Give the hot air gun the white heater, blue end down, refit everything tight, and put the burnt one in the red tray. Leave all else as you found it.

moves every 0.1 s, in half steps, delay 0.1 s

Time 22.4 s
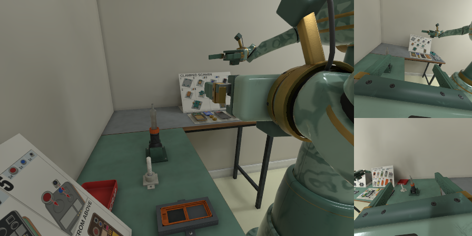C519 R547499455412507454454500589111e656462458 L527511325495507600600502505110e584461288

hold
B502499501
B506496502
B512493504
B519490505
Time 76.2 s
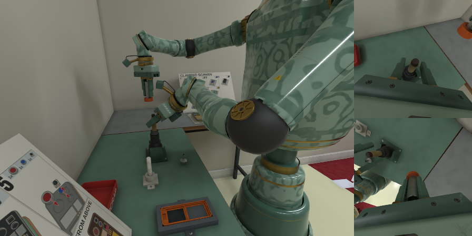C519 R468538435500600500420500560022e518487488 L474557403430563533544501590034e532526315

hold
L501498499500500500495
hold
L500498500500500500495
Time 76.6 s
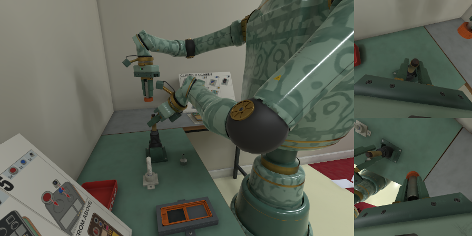C519 R468538435500600500420500560022e518487488 L474557403430563533544501590024e532526315

L500500500
L501500501501500501495
hold
L501498499
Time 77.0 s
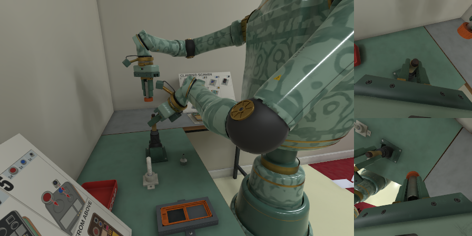C519 R468538435500600500420500560022e518487488 L474557403430563534544500590017e532526315

L501490499
L500480500500500500495
L500464500
L500450500
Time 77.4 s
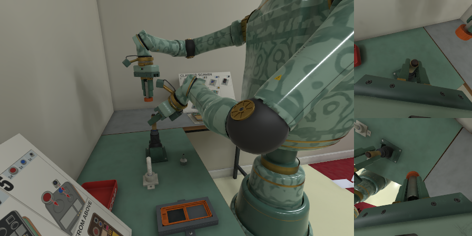C519 R468538435500600500420500560022e518487488 L474555403430563534544500590017e531525315

L500440500
L501438499
L506444489
L512454478
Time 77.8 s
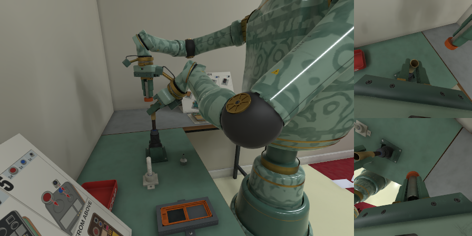C519 R468538435500600500420500560022e518487488 L474542403430563534544500590017e529522314

L521480458
L529508446
L532544440
L532568443
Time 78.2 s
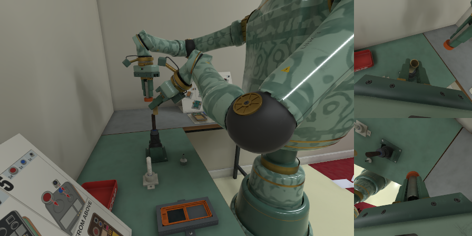C519 R468538435500600500420500560022e518487488 L479540394430563534544500590017e533523304

L532582446
L532586446
L530588447
L529588446
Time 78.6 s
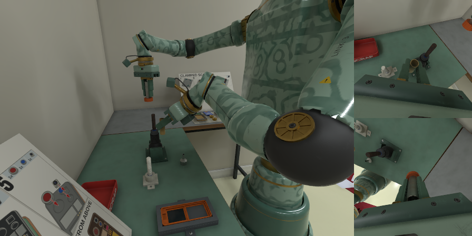C519 R468538435500600500420500560022e518487488 L485558382430563534544500590017e543526292

L526586454
L521582464
L514574479
L507564490
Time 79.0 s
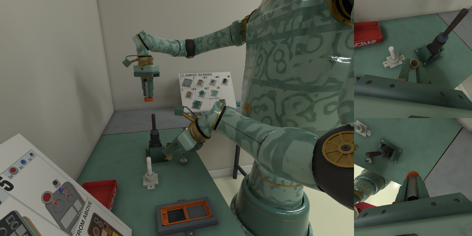C519 R468538435500600500420500560022e518487488 L490576373430563534544500590017e551528287

L503546497
L501532499
L501518501
L501510501
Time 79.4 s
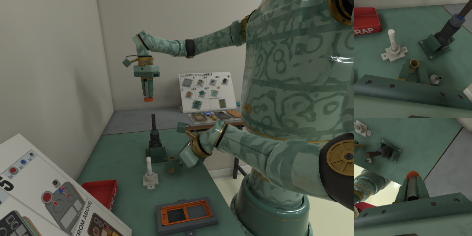C519 R468538435500600500420500560022e517487488 L490585373430563534544500590017e552530289

hold
L499500499499500499500
hold
hold
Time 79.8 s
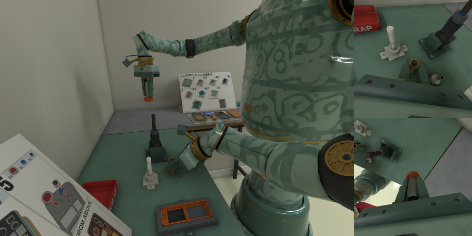C519 R468538435500600500420500560022e518487488 L490585373430563534544500590017e552530289

L501500499500500500519
hold
hold
hold
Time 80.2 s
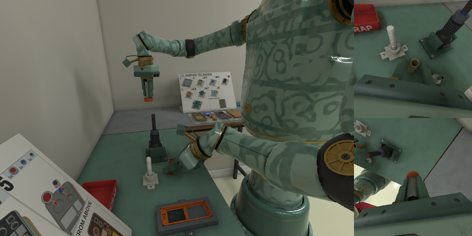C519 R468538435500600500420500560022e517487488 L490586373430563534544500590036e552530289

hold
L503488500
L506472497
L509452498
L510436505
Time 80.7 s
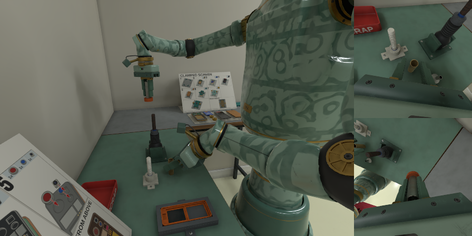C519 R468538435500600500420500560022e517487488 L491580373430563534544500590036e552529287

L502428523
L491426546
L480426564
L479426571
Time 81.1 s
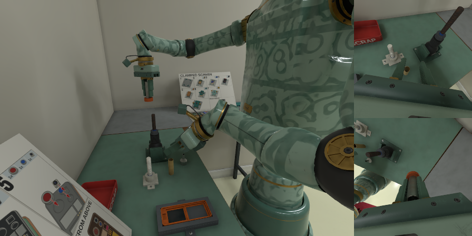C519 R468538435500600500420500560022e517487488 L490567379430564534544500590036e546528292

L477424573
L476428571
L472448564
L468474554
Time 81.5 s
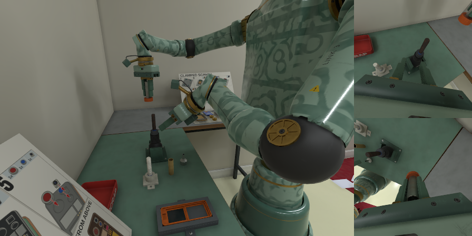C519 R468538435500600500420500560022e517487488 L485552394430563534544500590036e537528307

L462504538
L461524525
L467528517
L475524512
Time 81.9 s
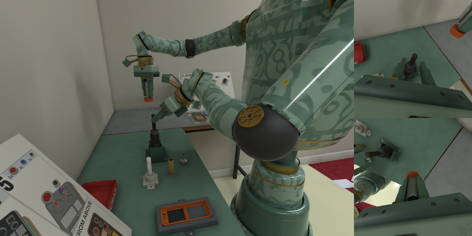C519 R468538435500600500420500560022e517487488 L477554401431564533544501590036e533527314

L484516506
L490510504
hold
hold
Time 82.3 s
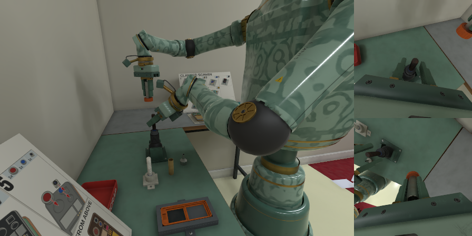C519 R468538435500600500420500560022e518487488 L474557403430564533544500590036e533527315

hold
hold
L500500500500500500464
hold
hold
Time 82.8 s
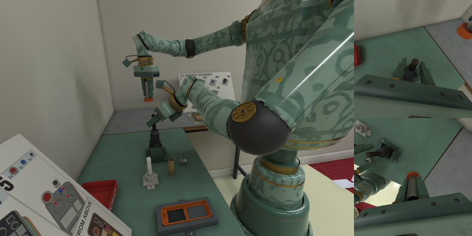C519 R468538435500600500420500560022e518487488 L474557403430564533544500590013e533527315

hold
hold
L501494499
L501486499
L499474496
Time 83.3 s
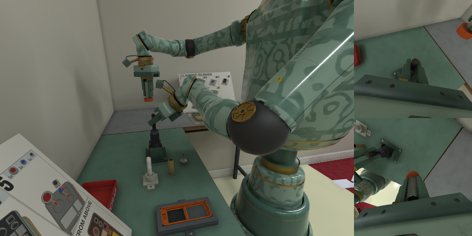C519 R468538435500600500420500560022e518487488 L474556403430564534544500590013e532526315

L495468491
L484474474501494499500
L476486457502488496500
L468502442500478492500
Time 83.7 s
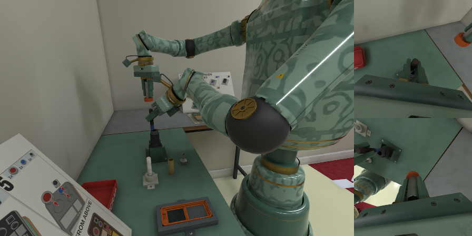C519 R468538435500600500420500560022e518487488 L470551396430565530539498592013e531525312

L467514435500470489500
L466522434502464487500
L467522435502464487500
L469524434501464486500
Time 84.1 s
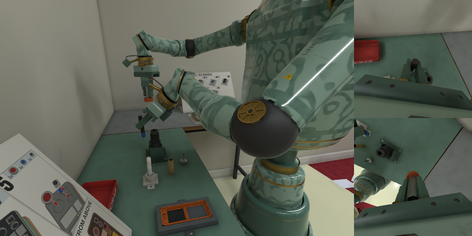C519 R468538435500600500420500560022e518487488 L464555384431570516517495598013e532525310

L469524434501462486500
L470524435501462486500
L470522435501462486500
L469522434501464486500
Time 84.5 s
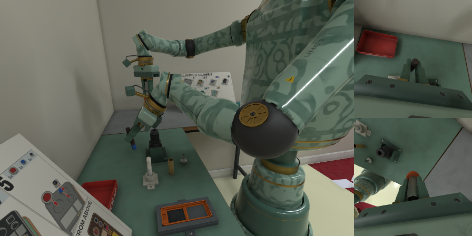C519 R468538435500600500420500560022e518487488 L457560371437577498490494599013e532526312

L470522435501464486500
L471522437501464486500
L471522437502462487500
L472522434502462487500
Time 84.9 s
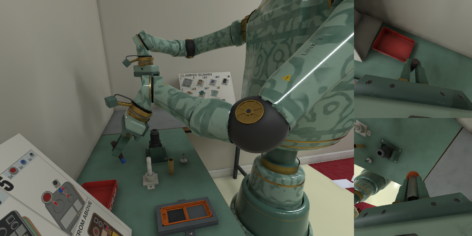C519 R468538435500600500420500560022e518487488 L450565357447584484463495593013e530524314

L473522435501464486500
L473520438501466486500
L475518444500468489500
L483514458500474492500
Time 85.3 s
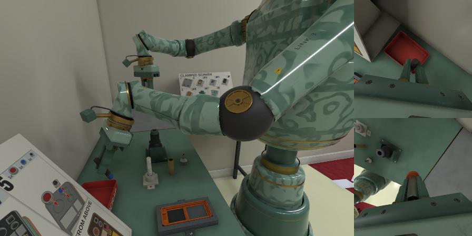C519 R468538435500600500420500560022e517487488 L444570343463589472439500579013e526520319

L490508474500484494500
L495502488
L499500496500498500500
hold
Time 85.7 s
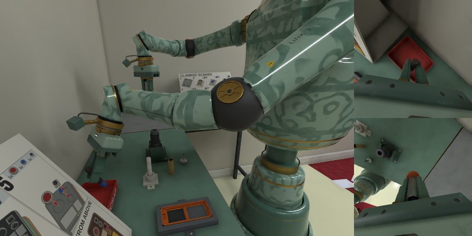C519 R468538435500600500420500560022e518487488 L443571341466589470435500576013e524518320

L501498499
L501500499500500500508
L504512499
L508526500
L506540500499500501500
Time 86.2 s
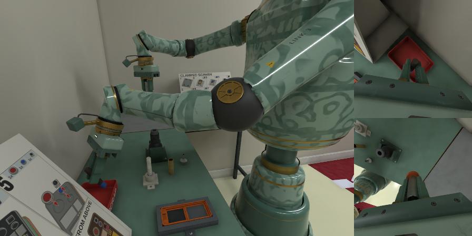C519 R468538435500600500420500560022e518487488 L443573340466589470435501576013e525519320

L499548496497500506500
L488542490491500511500
L482532484487502518500
L480528481482502522500
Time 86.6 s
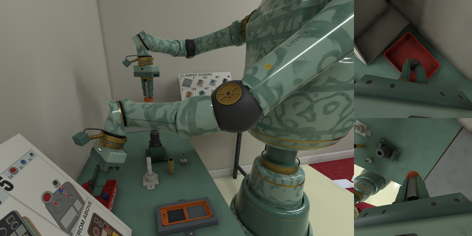C519 R468538435500600500420500560022e517487488 L442582339462586466435501576014e525520323

L482532481482500522508
L485528487485500519500
L490520493488500514500
L497510497494500508500
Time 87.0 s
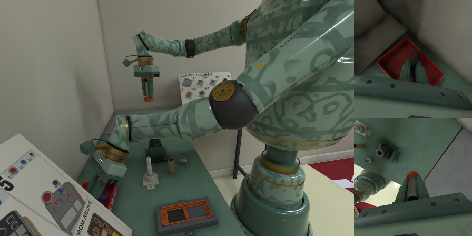C519 R468538435500600500420500560022e517487488 L438588335451576457435500576014e525520328

hold
hold
hold
hold
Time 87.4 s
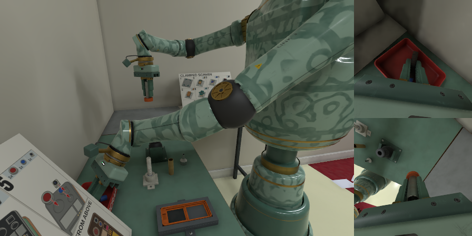C519 R468538435500600500420500560022e517487488 L438588335449574456435500576014e525520328

hold
L501500499497500500514
hold
L500498500500500500500
hold
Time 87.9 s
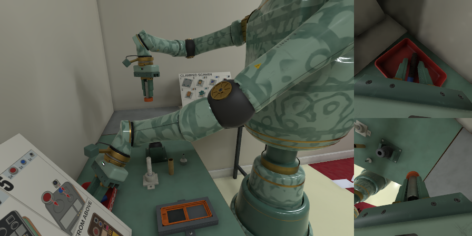C519 R468538435500600500420500560022e518487488 L438588335449573455435501576028e525520329

L501492501
L506484503
L508466506500502500500
L515444511500504500500
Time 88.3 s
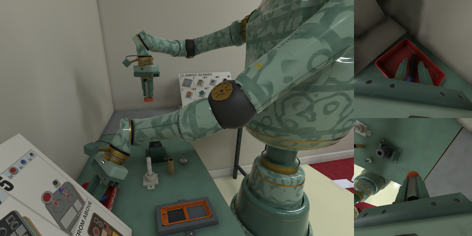C519 R468538435500600500420500560022e518487488 L438586336449574455435500576028e526521325

L524430514500510503500
L533430518500520503500
L539434521498530504500
L544438524498536504500
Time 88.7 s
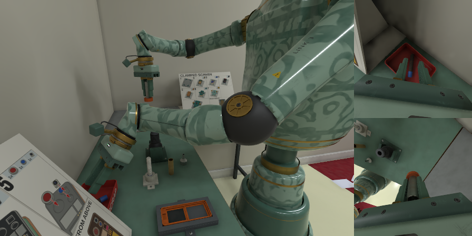C519 R468538435500600500420500560022e518487488 L445571340442572463446499584028e532525313

L549450523498538504500
L550468525498538504500
L548484526500540506500
L550494527501540504500
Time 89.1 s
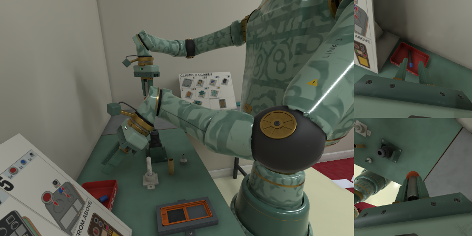C519 R468538435500600500420500560022e518487488 L454563344432570478468499595028e538526299

L551498526500540503500
L553500528498540504500
L551500529500540506500
L553502528501540504500
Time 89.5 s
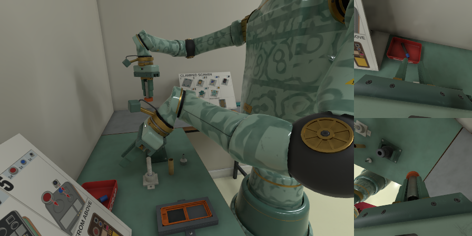C519 R468538435500600500420500560022e518487488 L464563350426568498496499600028e544524288

L553506528500540503500
L554510526498540504500
L553514528500538506500
L551518526501538504500
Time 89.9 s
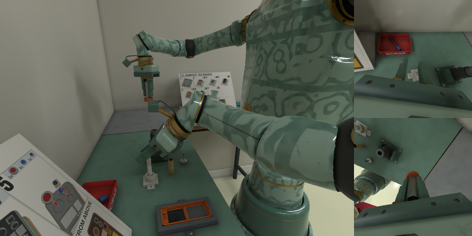C519 R468538435500600500420500560022e518487488 L475564355426565518524500597028e549521280

L544516522501532504500
L532512514500524503500
L519508509500514500500
hold
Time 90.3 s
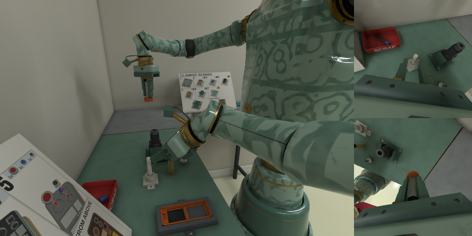C519 R468538435500600500420500560022e518487488 L483568359430563533543501590028e551519276

hold
L500498500
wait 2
L493508504500500500508
L483516511
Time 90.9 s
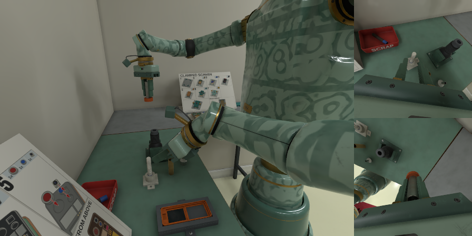C519 R468538435500600500420500560022e517487488 L483568360431564534544500590035e551519277

L471528516
L462534518
L465532518
L473524514
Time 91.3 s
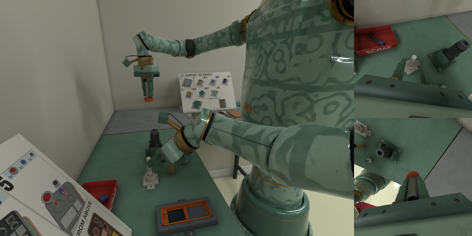C519 R468538435500600500420500560022e517487488 L477574363431564534544500590036e547522283

L483516508
L490510504
hold
L499502501
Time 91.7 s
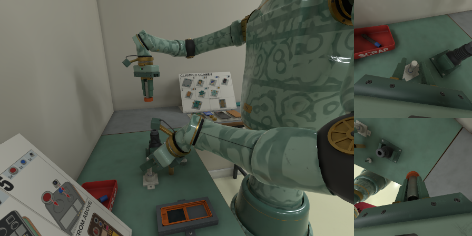C519 R468538435500600500420500560022e517487488 L473577365431564534544500590036e545523285

hold
hold
L503498500500500500464
hold
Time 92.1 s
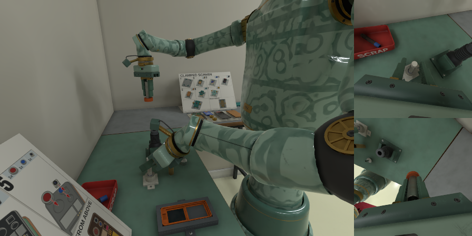C519 R468538435500600500420500560022e518487488 L473578365431564534544500590033e545523285

hold
hold
L500498500
L500492500
L500482500
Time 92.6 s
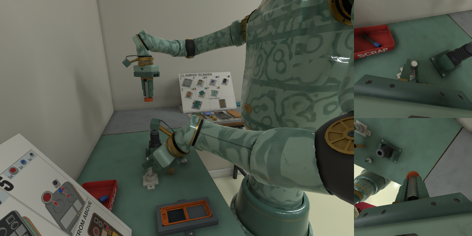C519 R468538435500600500420500560022e518487488 L473577365431564534544500590013e545523285

L500468503
L501456510
L500444530
L499438552
